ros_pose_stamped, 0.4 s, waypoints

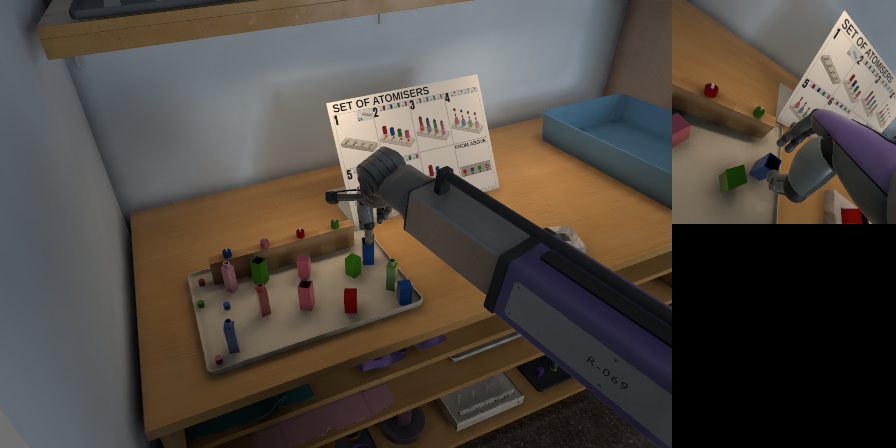R 770 -129 885, 0 0 -100, 78 -63 0, 36, tips 15 22 121, 23 73 123, 6 73 123, -9 32 78, -19 32 70. Base. Camera 195 430 1466, 63 -52 -57, -66 -75 -5
pose: {position: {x: 0.7701, y: -0.1290, z: 0.8848}, orientation: {x: 0.902, y: 0.431, z: 0.000, w: 0.001}}
gripper: {position: 0.0356}
thumb: {thumb_x: 0.0151, thumb_y: 0.0223, thumb_z: 0.1214}
index: {index_x: 0.0234, index_y: 0.0729, index_z: 0.1232}
middle: {middle_x: 0.0063, middle_y: 0.0729, middle_z: 0.1227}
ring: {ring_x: -0.0090, ring_y: 0.0316, ring_z: 0.0784}
little: {little_x: -0.0185, little_y: 0.0321, little_z: 0.0705}
base: {forward: 0.0000, left: 0.0000, turn_left: 0.000}

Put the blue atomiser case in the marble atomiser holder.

pose: {position: {x: 0.7689, y: -0.1302, z: 0.8556}, orientation: {x: 0.900, y: 0.435, z: 0.000, w: 0.001}}
thumb: {thumb_x: 0.0150, thumb_y: 0.0218, thumb_z: 0.1214}
index: {index_x: 0.0234, index_y: 0.0730, index_z: 0.1231}
middle: {middle_x: 0.0063, middle_y: 0.0730, middle_z: 0.1226}
ring: {ring_x: -0.0090, ring_y: 0.0314, ring_z: 0.0778}
little: {little_x: -0.0181, little_y: 0.0324, little_z: 0.0712}
base: {forward: -0.0002, left: 0.0000, turn_left: 0.000}
